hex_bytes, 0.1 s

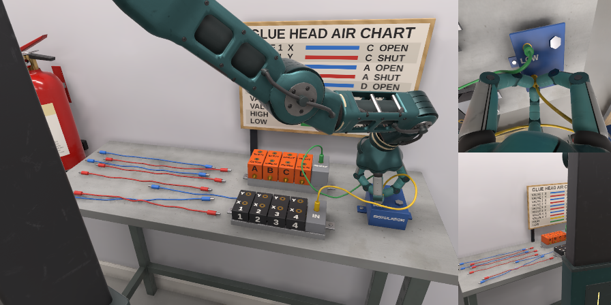R 335 473 598, 17 98 -5, 54 -13 -83, 7, tips 0 -11 134, 11 6 136, -11 6 136. Base. Camera 534, -3 48 87, 100 5 0

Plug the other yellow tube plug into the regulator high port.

80A8097C3800800800FFF80080D7F27E67F37E680C7F37E6800800800
